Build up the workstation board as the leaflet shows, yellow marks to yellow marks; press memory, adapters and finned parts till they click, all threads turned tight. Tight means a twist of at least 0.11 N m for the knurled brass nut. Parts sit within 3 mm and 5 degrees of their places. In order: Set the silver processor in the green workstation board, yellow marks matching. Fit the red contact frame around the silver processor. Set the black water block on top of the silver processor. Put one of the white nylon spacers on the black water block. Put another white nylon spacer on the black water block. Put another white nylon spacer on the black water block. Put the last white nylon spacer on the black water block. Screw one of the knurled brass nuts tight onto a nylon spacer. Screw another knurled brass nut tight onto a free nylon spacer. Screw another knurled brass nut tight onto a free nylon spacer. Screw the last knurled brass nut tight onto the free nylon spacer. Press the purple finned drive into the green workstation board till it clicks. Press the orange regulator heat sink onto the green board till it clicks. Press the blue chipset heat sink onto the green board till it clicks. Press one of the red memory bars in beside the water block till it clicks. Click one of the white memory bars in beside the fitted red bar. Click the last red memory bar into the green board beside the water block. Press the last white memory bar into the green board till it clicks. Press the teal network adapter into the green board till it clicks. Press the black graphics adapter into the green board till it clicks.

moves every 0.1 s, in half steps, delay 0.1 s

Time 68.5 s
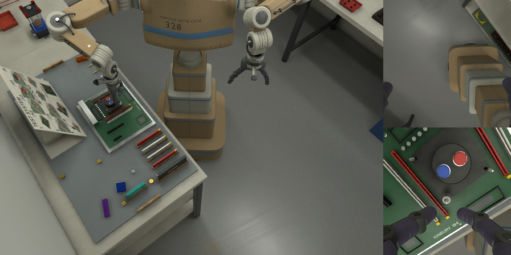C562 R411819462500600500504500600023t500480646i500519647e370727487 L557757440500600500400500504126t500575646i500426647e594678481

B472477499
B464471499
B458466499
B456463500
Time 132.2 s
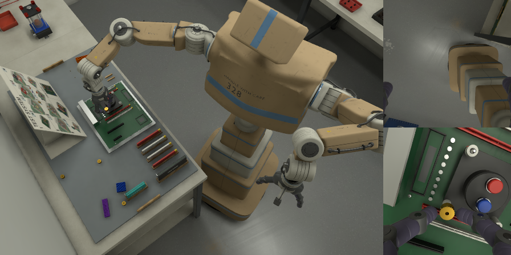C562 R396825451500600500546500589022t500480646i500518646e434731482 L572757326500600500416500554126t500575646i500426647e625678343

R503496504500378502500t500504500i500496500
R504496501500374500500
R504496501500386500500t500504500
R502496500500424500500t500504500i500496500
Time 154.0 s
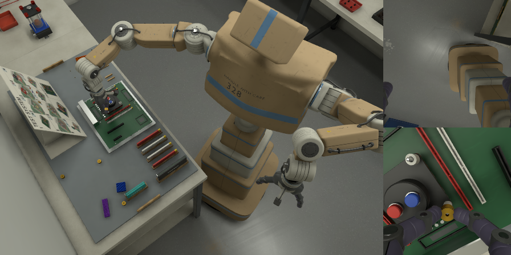C562 R396826451501600500497500400012t500486646i500514646e434736482 L573757326500600500416500554126t500575646i500426647e625678343

R502496502500562500500i500489495
R504496501500562502500t500509496
R504496501500564502500i500489496
R502496500500562500500t500509496i500488495
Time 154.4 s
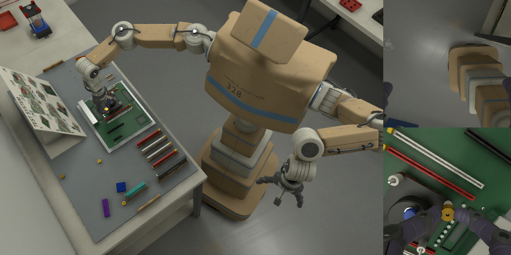C562 R396826451500600500454500411012t500486646i500515646e434737483 L572757326500600500416500554126t500575646i500426647e625678343

R502496500498562500500t500511496i500486495
R504496499500562500500i500485494
R504496501500564500500t500512495
R502496502500564500500
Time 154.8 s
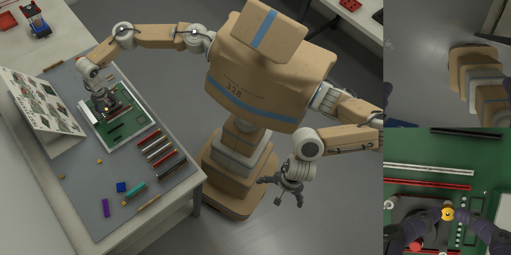C562 R396826451500600500420500440012t500487646i500515646e434738483 L572757326500600500416500554126t500575646i500426647e625678343

R502496502500562500500t500511495
R504496499500562500500
R504496499500564500500t500513495i500483493
R502496502500564500500t500515493i500480491e502496498
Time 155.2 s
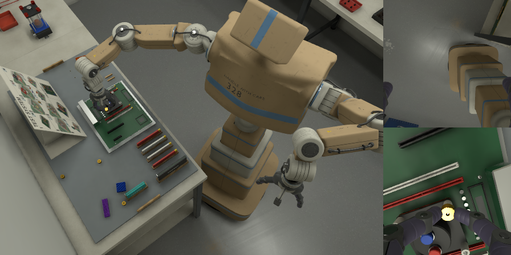C562 R396826451500600500402500481012t500487646i500515646e435739483 L573757326500600500416500554126t500575646i500426647e625678343

R502496502500558502500t500517492i500477489
R502494502500538502500t500519491i500474487
Rt500521490i500472485
R502496502t500521489i500471484
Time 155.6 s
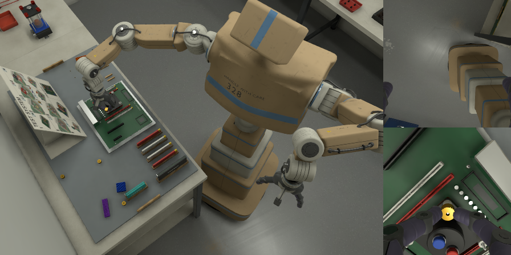C562 R396826451500600500401500515011t500487646i500514646e435738483 L573757326500600500416500554126t500575646i500426647e625678343

Ri500471485
R502496502500502500500i500472485
R502496502500510500500
R502494502500518500500t500522489i500470484
R502494502500520500500
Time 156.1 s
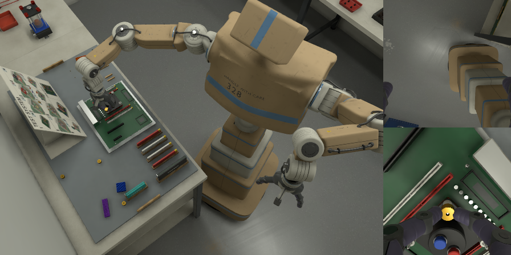C562 R396826451500600500402500519011t500487646i500514646e434738483 L573757326500600500416500554126t500575646i500426647e625678343

R502496502500520500500
R502496502500514500500
hold
hold
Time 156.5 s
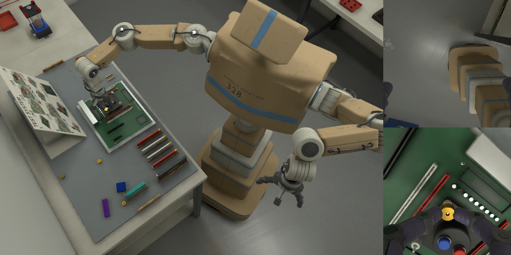C562 R396826451500600500405500530011t500487646i500514646e434739483 L573757326500600500416500554126t500575646i500426647e625678343

Rt500517492i500477489
Rt500506498i500492497
Rt500499500i500501500
Rt500497500i500503500
Rt500496500i500504500
R504496499
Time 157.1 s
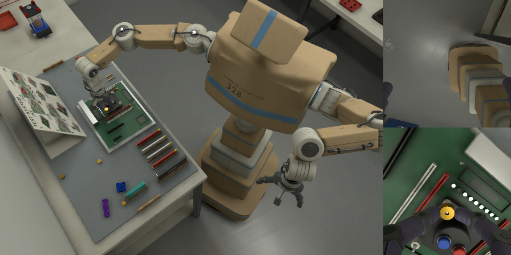C562 R396826451500600500405500530016t500484646i500516646e434738483 L572757326500600500416500554126t500575646i500426647e625678343

Ri500501500
Rt500498499
R504494501
R504488501t500499500i500500501
R504478501i500501500
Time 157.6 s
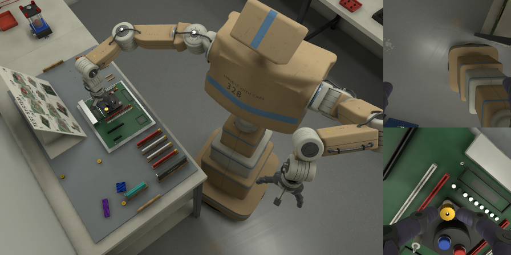C562 R396826451500600500405500530021t500481646i500518646e435738483 L572757326500600500416500554126t500575646i500426647e625678343

R504468501
R502462502t500496500i500505500
R502464502
R504472501
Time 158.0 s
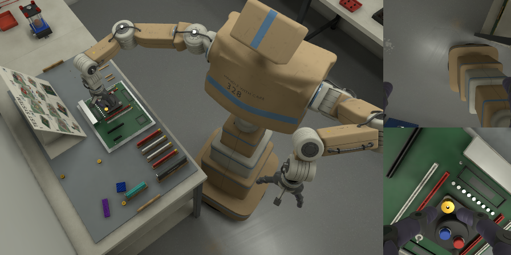C562 R396820451500600500405500530023t500480646i500519646e434736484 L572757326500600500416500554126t500575646i500426647e625678343

R504484501
hold
hold
R504496499
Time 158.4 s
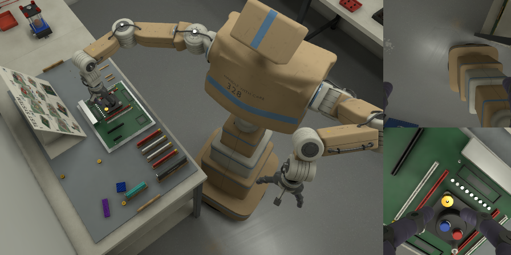C562 R396817451500600500405500530031t500476646i500523647e434735485 L572757326500600500416500554126t500575646i500426647e625678343

hold
hold
hold
R502498500
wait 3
B499499502
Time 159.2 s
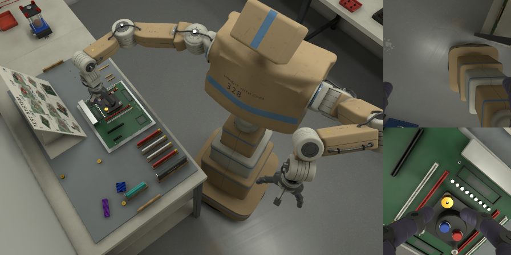C562 R396817451500600500405500530031t500476646i500523647e434735484 L572757326500600500416500554126t500575646i500426647e625678343

B497497509
B493493518
R504496501 B489488528
B486485537
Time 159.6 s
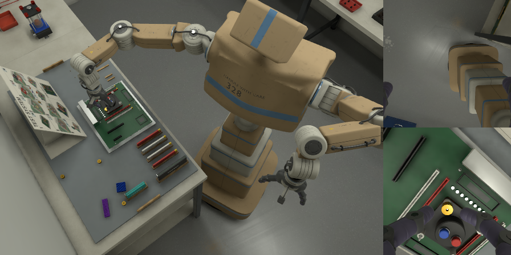C562 R395817447500600500404500527031t500476646i500523647e433735483 L576757329500600500414500550126t500575646i500426647e627678347

B483481547
B480478556
B478474562
B476472569
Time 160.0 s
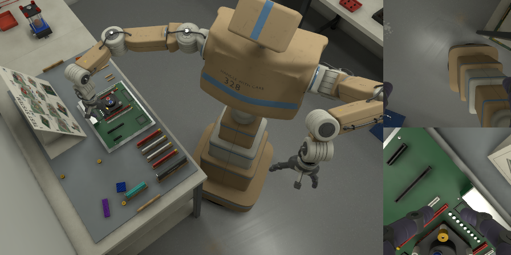C562 R392817433500600500401500513031t500476646i500523647e425735474 L588757342500600500407500538126t500575646i500426647e636678365

B474470573
B472467580
B471466581
B471466582
